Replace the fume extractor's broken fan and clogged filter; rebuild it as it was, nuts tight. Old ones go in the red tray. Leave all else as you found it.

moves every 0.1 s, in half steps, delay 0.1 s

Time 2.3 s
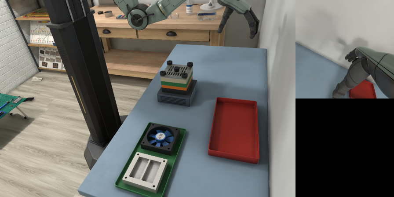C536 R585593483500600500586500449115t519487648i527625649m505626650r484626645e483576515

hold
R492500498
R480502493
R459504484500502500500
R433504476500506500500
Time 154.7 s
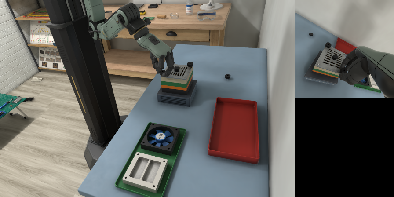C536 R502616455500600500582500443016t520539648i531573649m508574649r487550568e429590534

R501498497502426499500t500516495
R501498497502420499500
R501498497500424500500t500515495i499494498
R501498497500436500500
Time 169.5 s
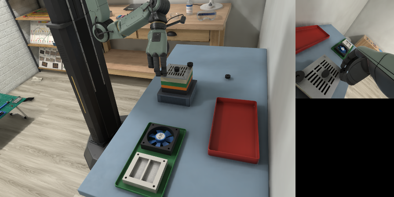C536 R503616455500600500479500402016t519538648i531573649m508575649r487548578e437590526

R497498499502430499500r500500497
R497498499500430500500t503526490m500487495r500500497
R499498498499434498500t502525491m500488495r500500497
R499498498499436498500t502524492i498489497m500489496r500501497
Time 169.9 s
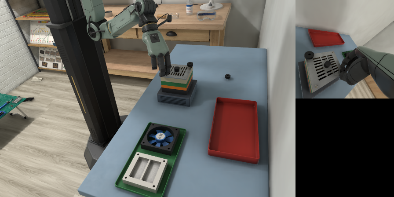C536 R503616455500600500528500404015t520539648i531573649m507574649r487548574e428590532

R499498498500438500500t502522493i498490497m500490496r500501497
R499498498500438500500t501519494i498491497m500491496r500501497
R499498498499438498500t501517494i498492497m500492496r500501497
R499498498499436498500t501515495i498493497m501493497
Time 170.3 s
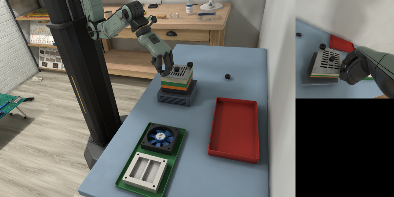C536 R502616455499600500569500428015t520539648i531573650m507574649r487550570e427590535

R499498498502434499500t501514496i499494498r500501498
R499498498502432499500t501517495i499492498m500492497r500502499
R502498499500428500500t501520493i499490497m499490496
R502498499500422500500
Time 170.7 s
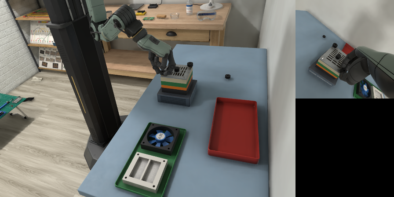C536 R502616455500600500595500470016t520539648i531573650m508575649r487552568e432590530

R501498497503424501500t501512497i499495499m500495498
R501498497503434501500t500502500i499500500m501499500r500499500
R502498499502460499500t500499500i500501500m501501500
R500498500500504500500i500501500m500501500
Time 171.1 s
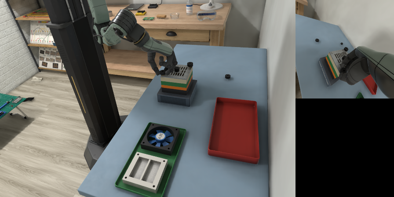C536 R502616454500600500598500521018t520537649i531574650m508575650r487552568e439589516

R499500503501544502500t499500500i500501500m500502500
R499500503501568502500i500501500
R501500502500580500500t500497500i500504500m500504500
R501500502499578498500
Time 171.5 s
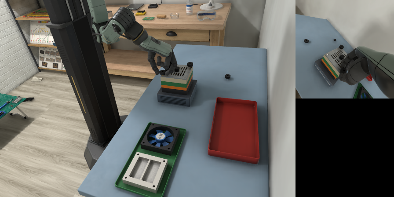C536 R502616454500600501599501486021t520536649i531576650m508577650r487551568e436590522

R499500503497572499500m500502500
R499500503498566501500r500498505
R501500502500564500500t500499500i500501500r500499506
R500500500500562500500r500499506
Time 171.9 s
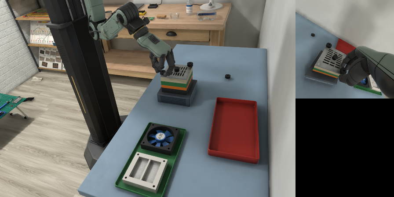C536 R502615455500600501577500437027t520533649i531579650m508580650r487550571e429590534

R500500500498562501500t500499500r500499507
R501500502498562501500m500501500
R501502502498562501500r500499504
R503502501498562501500t500501500i500499500m500499500
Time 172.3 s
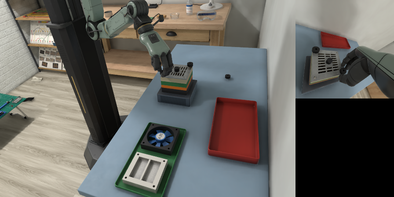C536 R502616455500600500539500408028t520533649i531580650m508580650r487549578e426590534

R503500501500566500500t500505500i500496500m500495500
R502500499501572502500i500495500
R502500499501566502500t500504500i500495500m500495500
R503500501501552502500t500501500i499499500m500499500
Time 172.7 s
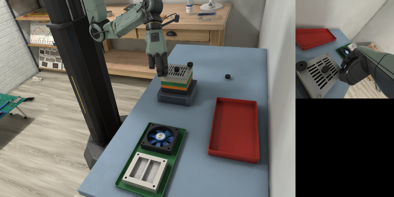C536 R503615455501600500489500401020t519536649i531576650m508576650r487548579e432590529

R501500502501518502500t501511497i499496498m500496498r500501498
R500500500501480502500t503522492i498490496m499491495r500500496
R497500499501452502500
R497498499500434500500t502518494i499492498m499492497r500500497
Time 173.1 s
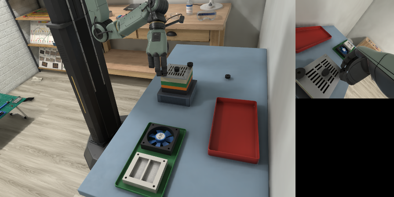C536 R503616455500600500485500401015t520539648i530574649m508574648r487548577e436590527

R499498498499428498500t501524491i498488496m500490496r500500497
R499498498501432497500t501528489i498486495m500488495r500500497
R499498498500434500500t500526490i498487496m500489496r500501497
R499498498499436498500t500526490r500501497
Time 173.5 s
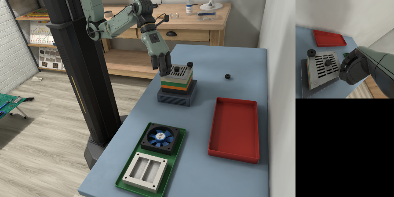C536 R503616455500600501536501407014t521540648i531574649m508573648r487548573e427590533

R500498500499438498500t500525491r500501497
R500498500499438498500t499523492i498489496m500490496r500501497
R499498498500438500500t499520493i498490497m500491496
R499498498502436499500t499518494i499491497m500492497r500501498
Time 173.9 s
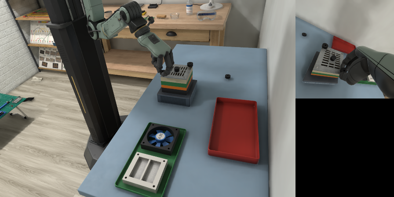C536 R502616455500600500575500434014t520540648i531573649m508573649r487550569e427590535

R501500497502434499500t499516495i499492498m500493497r499502499
R499500498500430500500t499515496i499493498m500494498
R500500500500424500500t499514495i499494498
R502500499503422501500t499513496m500494498
